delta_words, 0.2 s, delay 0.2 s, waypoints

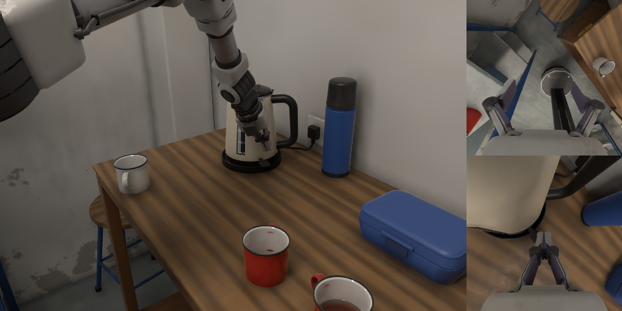R 72 432 957, 34 87 37, 93 -25 -27, 0. L -627 151 1072, 0 100 0, 98 0 -20, 96. Camera 528, -2 43 90, 100 4 0

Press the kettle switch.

R down 36 near 1 open 1 L right 0 tipaway 0
